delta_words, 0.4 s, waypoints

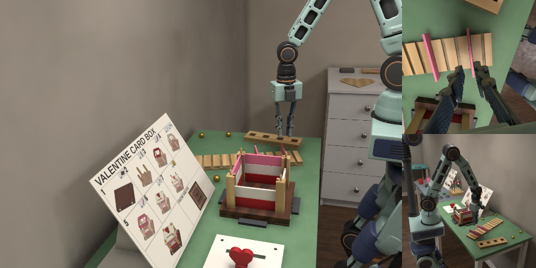R 269 518 1170, 0 100 -1, 99 0 13, 21. Base. Camera 1464, -2 40 92, 100 6 0

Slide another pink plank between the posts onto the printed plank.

R right 6 down 80 away 9 cw 8 B500500500
